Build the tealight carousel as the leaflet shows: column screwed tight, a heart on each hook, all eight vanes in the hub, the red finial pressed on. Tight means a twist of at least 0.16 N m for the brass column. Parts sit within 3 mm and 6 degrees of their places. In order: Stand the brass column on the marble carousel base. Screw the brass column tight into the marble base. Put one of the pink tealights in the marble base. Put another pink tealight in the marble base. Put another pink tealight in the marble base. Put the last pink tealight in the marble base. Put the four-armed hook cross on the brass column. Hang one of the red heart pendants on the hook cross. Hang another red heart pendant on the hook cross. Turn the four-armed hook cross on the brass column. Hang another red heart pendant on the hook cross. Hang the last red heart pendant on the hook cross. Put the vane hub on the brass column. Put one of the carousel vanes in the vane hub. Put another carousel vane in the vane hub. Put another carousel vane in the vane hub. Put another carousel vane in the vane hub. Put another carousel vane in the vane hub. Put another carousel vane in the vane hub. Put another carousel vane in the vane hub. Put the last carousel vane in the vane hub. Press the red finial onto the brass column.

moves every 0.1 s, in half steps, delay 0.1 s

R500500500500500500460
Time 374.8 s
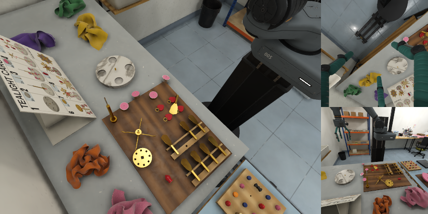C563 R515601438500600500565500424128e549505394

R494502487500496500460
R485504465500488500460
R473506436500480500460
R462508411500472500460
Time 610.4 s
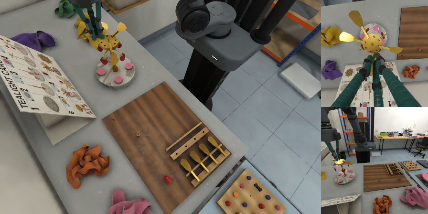C563 R449612378500600501598500478014e509530388

R488526505
R497516500
hold
hold
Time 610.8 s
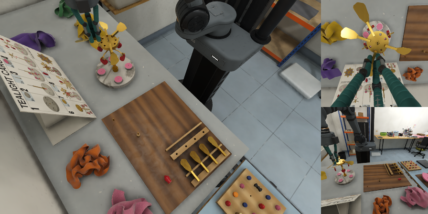C563 R447617380499600501598501481014e505532388

hold
R500502500
R500504500497500500500
R500506500
R498508501
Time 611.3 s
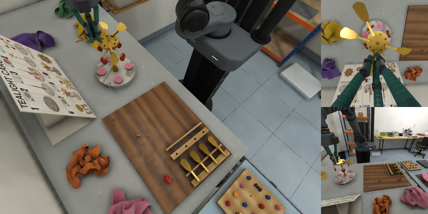C563 R447617380499600499598501481014e505532389

R500510500
R502510499
R500510500
R500510500
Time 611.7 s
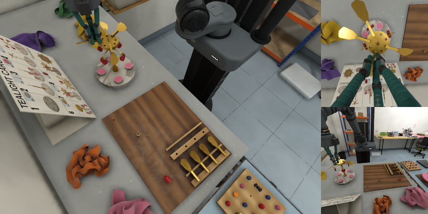C563 R447619380499600499598501481014e505532389

R500510500
R500510500
hold
hold
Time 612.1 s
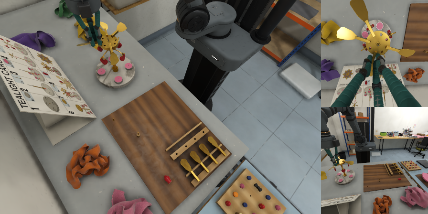C563 R447622380499600499598501481014e504532389

hold
R500502500500500500510
R500502500500500500507
hold
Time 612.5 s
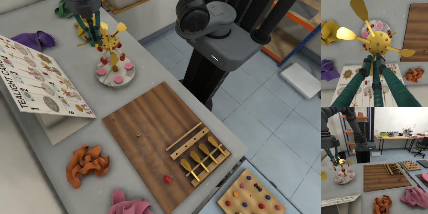C563 R447622380499600499598500481019e504532389

R500500500
R500488500
R500468500
R506458495500500500507
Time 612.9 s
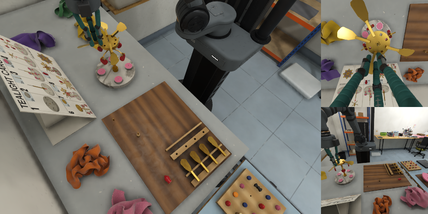C563 R447620380499600499598500481021e505532389

R512466487
R529482466
R549494441502502499500
R566500421502504499500e554490455
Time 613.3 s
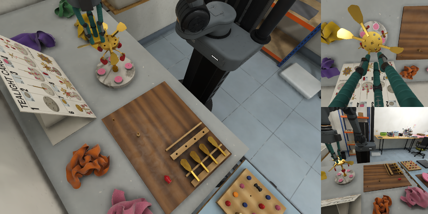C563 R451614374499600499598501480028e509530388

R575502413500504500500
R578506410500504500500
R578512410500504500500
R577518409500504500500
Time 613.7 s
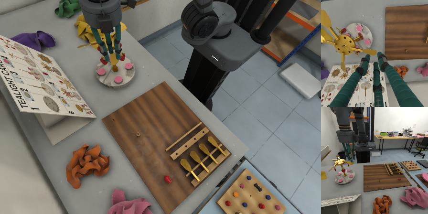C563 R468614355499600500597501477028e521528378

R577526409500504497500
R577532411500504497500
R574536414500504500500
R575536413498504501500
